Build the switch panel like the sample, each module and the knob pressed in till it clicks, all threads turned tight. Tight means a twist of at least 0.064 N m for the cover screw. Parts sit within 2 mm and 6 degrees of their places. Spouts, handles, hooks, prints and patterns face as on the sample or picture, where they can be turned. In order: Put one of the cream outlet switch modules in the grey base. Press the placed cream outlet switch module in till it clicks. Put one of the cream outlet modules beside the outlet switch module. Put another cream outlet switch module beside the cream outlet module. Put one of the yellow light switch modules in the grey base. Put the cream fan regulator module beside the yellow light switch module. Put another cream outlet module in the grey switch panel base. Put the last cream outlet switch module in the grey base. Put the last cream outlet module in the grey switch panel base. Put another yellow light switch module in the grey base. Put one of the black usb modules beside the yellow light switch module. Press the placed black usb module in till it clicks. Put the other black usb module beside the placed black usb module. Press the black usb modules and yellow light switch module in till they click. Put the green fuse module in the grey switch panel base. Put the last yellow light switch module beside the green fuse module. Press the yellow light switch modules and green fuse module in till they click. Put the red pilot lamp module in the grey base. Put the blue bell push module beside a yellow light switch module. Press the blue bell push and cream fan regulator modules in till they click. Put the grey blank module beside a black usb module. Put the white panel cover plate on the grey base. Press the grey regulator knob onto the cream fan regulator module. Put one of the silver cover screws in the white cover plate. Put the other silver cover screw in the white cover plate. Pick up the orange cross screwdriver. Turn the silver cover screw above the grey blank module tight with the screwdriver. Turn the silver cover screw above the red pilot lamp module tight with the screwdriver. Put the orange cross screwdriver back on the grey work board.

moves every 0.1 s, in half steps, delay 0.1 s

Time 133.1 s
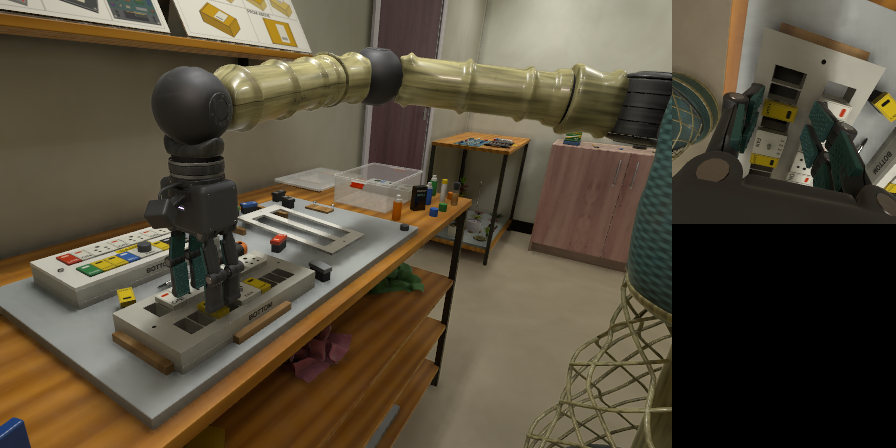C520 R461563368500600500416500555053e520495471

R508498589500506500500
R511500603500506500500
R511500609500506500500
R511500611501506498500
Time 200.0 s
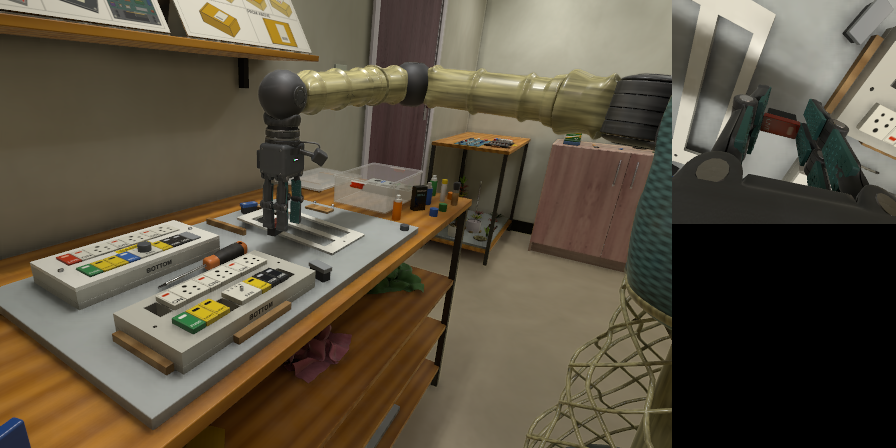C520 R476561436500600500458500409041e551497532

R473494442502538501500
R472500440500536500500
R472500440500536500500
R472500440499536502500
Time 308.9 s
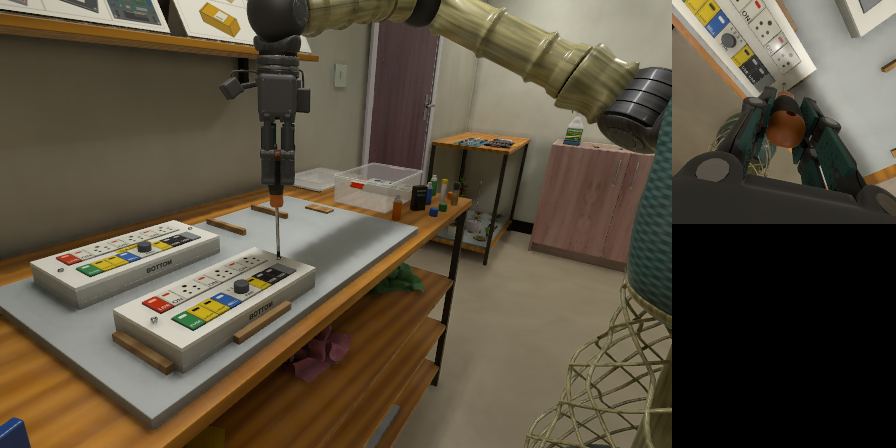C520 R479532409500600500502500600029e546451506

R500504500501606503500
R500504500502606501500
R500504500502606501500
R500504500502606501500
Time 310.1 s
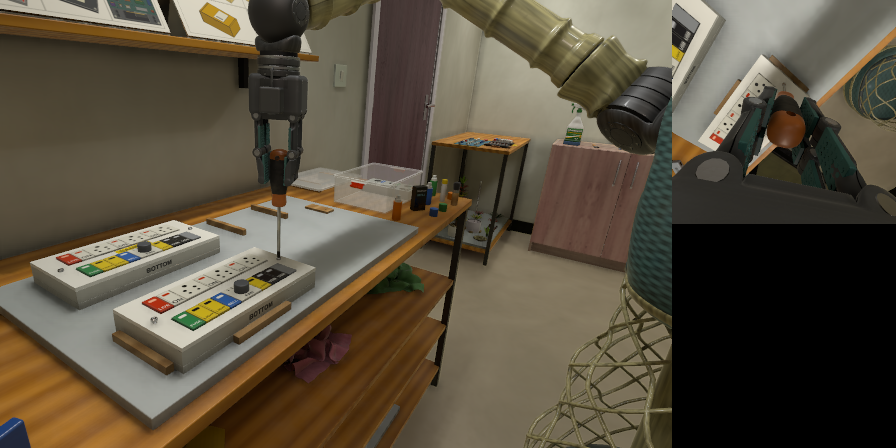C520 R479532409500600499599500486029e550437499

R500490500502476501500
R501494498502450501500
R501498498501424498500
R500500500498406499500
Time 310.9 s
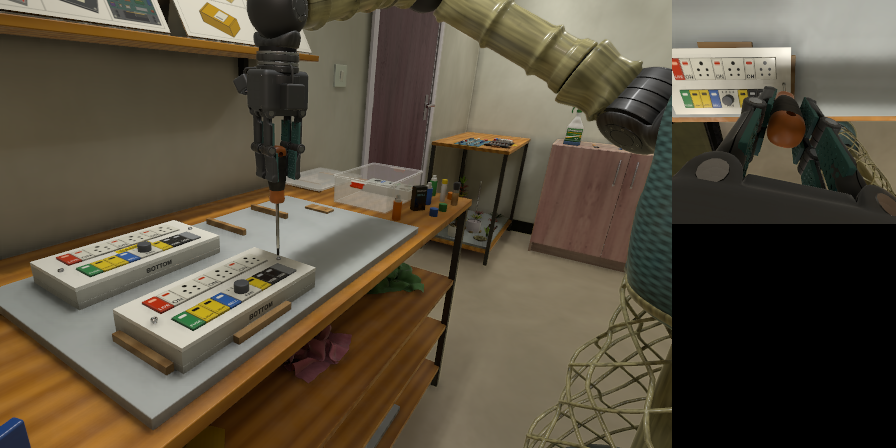C520 R479531409500600500569500572029e548445504

R500498500500396500500e490534516
R502500501500396500500
R501500498500396500500
R501500498498394499500
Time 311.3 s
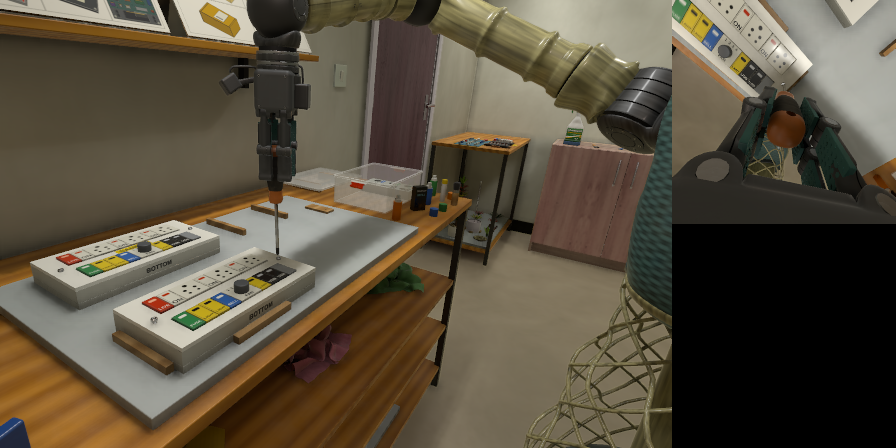C520 R479531409500600500497500600029e546452507

R501498498498394499500
R500500500500396500500
R500500500500396500500
R501500498500396500500
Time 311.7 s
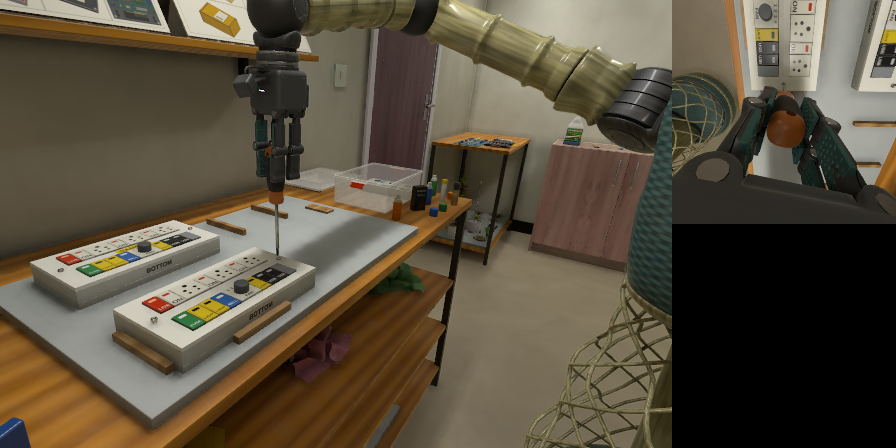C520 R479531409500600500426500568029e545456509

R501498498500396500500e494524506
R501498498500394500500
R501500498500396500500
R503500499500396500500
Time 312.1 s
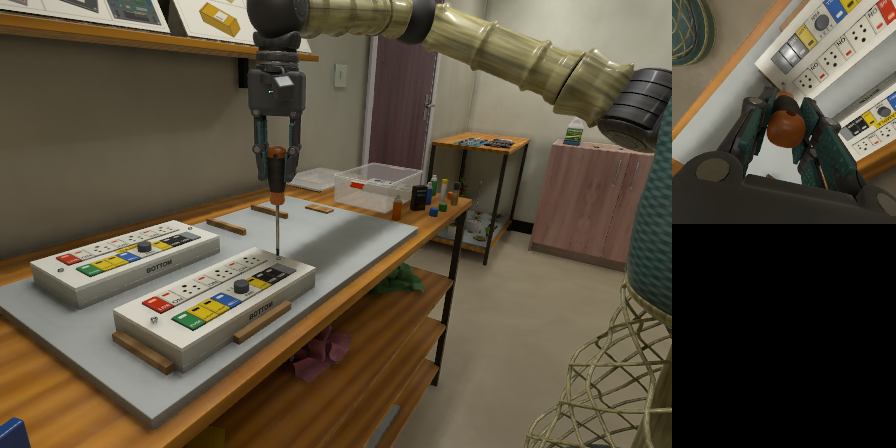C520 R479531409500600500400500495029e543461510

R503500499500394500500
R500498500500396500500e494524504
R500498500500396500500
R500500500501398498500
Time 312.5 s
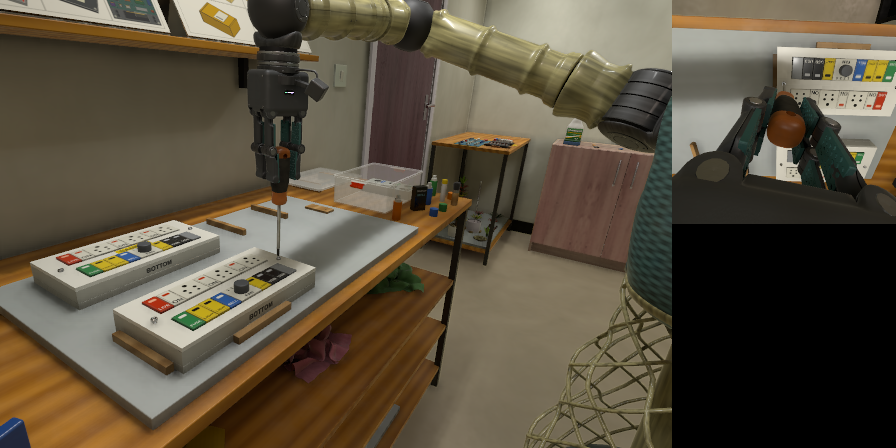C520 R479531409500600500434500425029e542465512

R501500498501414498500
R501502496500438500500
R501506498500466500500
R502512501500494500500
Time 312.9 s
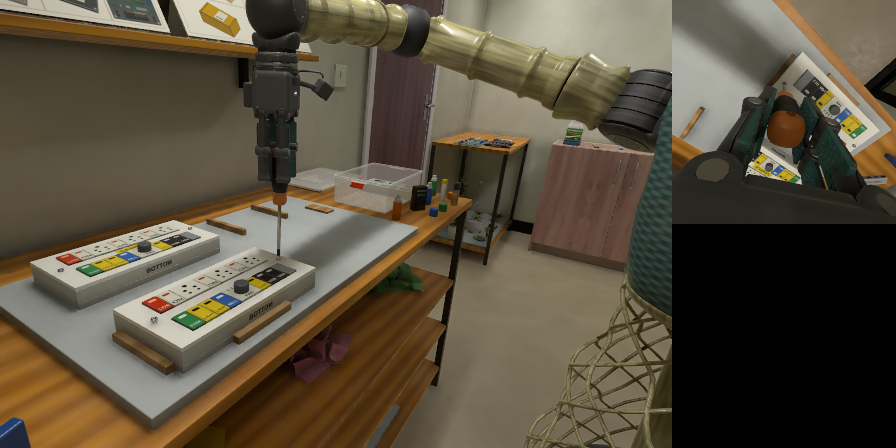C520 R479531409500600500491500400029e542468512

R500510500500534500500
R500504500500568500500
R501504498502590501500
R501504498502600501500e503490499
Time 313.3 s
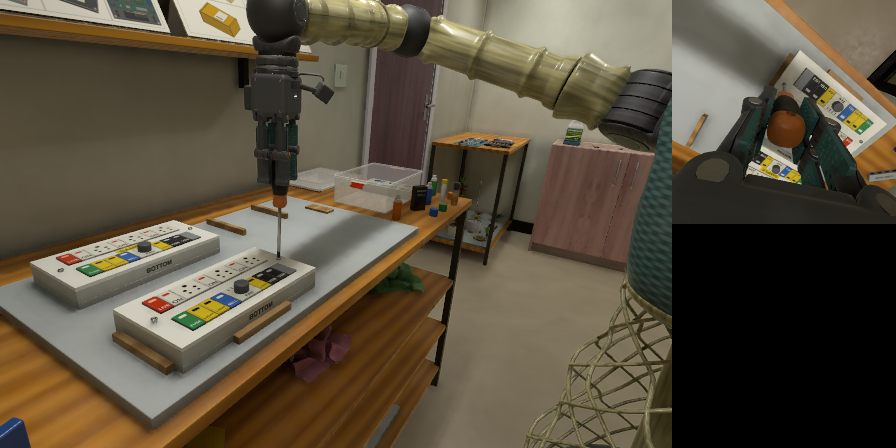C520 R479532409500600500471500404029e542468512

R501504498500604500500
R500504500500604500500
R500504500499604502500
R500504500499606502500
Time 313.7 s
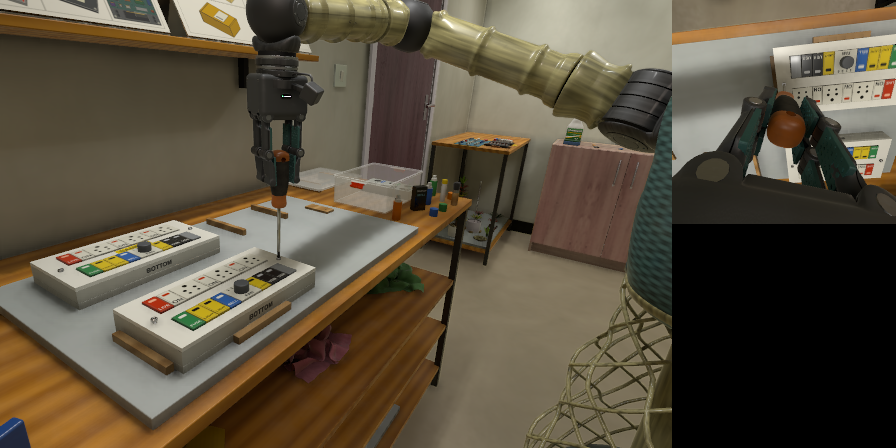C520 R479532409500600500413500450029e542464511

R501504498502606501500
R501504498502606501500e502486494
R501504498499604502500
R500504500499604502500
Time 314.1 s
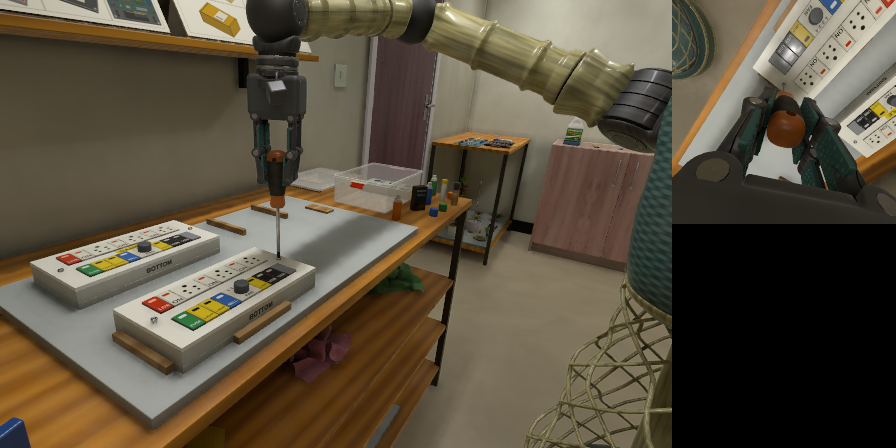C520 R479532409500600500404500527029e543460510

R500504500500604500500
R500504500502604501500
R500504500502604501500
R500504500502604501500
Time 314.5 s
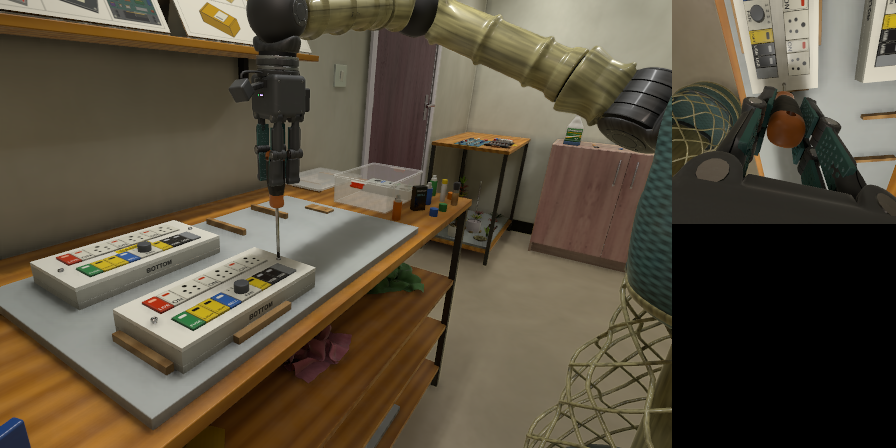C520 R479532409500600500450500587029e545456509

R500504500502602501500
R500504500502594501500e504482493
R500504500502574501500
R500504500502538501500
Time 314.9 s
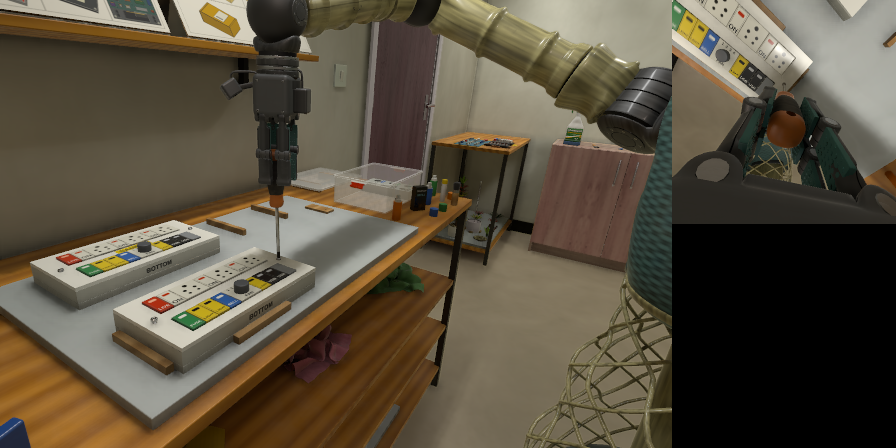C520 R479532409500600500523500597029e546451507

hold
hold
R500504500500546500500
R500504500500592500500
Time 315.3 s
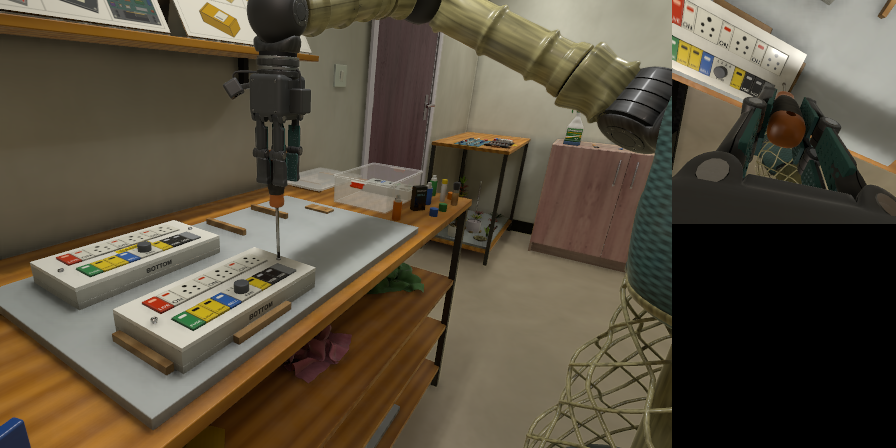C520 R479532409500600500542500591029e546449506

R500504500502606501500
R501504498502608501500
R501504498502608501500
R500504500502600501500e507472479
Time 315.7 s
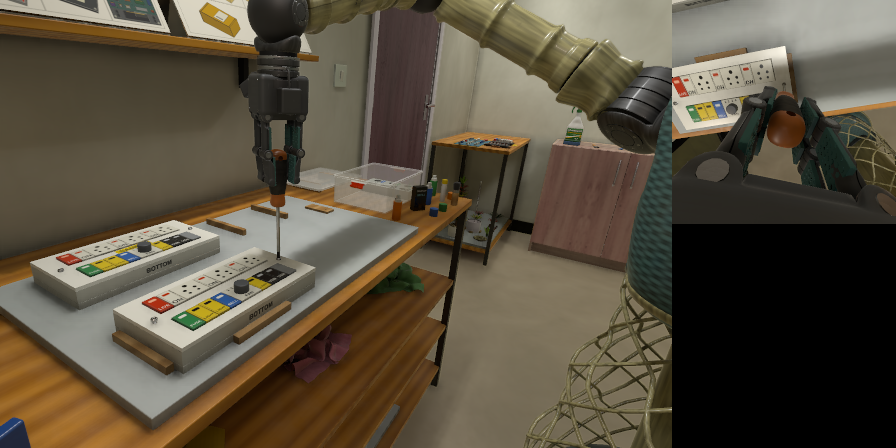C520 R479532409500600499591500542029e548443503

R500504500502564501500
hold
R500504500500504500500
hold
